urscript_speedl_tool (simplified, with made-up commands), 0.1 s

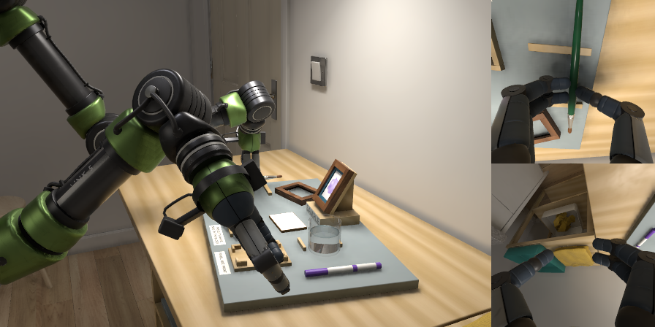R 31 289 477, 49 87 -5, -14 14 98, 54, tips 0 -36 134, 12 35 135, -12 35 135. L -2 418 1162, -5 100 -1, -17 0 99, 6, tips 0 12 129, 12 -12 131, -12 -12 131. Base. Camera 1310, -1 30 95, 100 2 0

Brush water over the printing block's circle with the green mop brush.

right: speedl(in_tool([0.000, 0.000, 0.000, 0.00, 0.00, 0.00]), a=5)
right: rq_move(145)
right: set_thumb([0.000, 0.000, 0.000])
right: set_index([0.000, 0.000, 0.000])
right: set_middle([0.000, 0.000, 0.000])
left: speedl(in_tool([-0.001, -0.001, -0.072, 0.00, 0.00, 0.00]), a=5)
left: rq_move(255)
left: set_thumb([0.000, 0.000, 0.000])
left: set_index([0.000, 0.000, 0.000])
left: set_middle([0.000, 0.000, 0.000])
set_base([0.000, 0.000, 0.00])
